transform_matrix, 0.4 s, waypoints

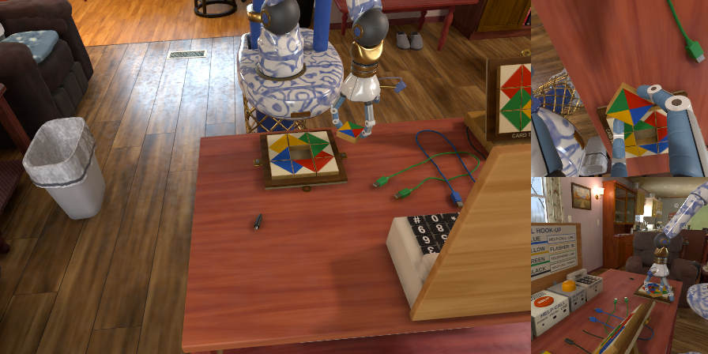R 370 155 856, 0 0 -100, 71 -71 0, 109, tips 0 -112 126, 33 18 148, -33 18 149. Base. Camera 1126 -129 1426, -72 4 -69, 10 99 -4
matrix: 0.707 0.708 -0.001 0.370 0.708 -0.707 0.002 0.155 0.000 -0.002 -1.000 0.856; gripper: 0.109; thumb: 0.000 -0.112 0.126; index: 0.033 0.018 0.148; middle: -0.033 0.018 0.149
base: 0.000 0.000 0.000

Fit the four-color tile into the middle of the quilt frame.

matrix: 0.983 0.182 0.000 0.393 0.182 -0.983 -0.002 0.061 -0.001 0.001 -1.000 0.849; gripper: 0.094; thumb: 0.000 -0.111 0.127; index: 0.026 0.017 0.147; middle: -0.026 0.016 0.148
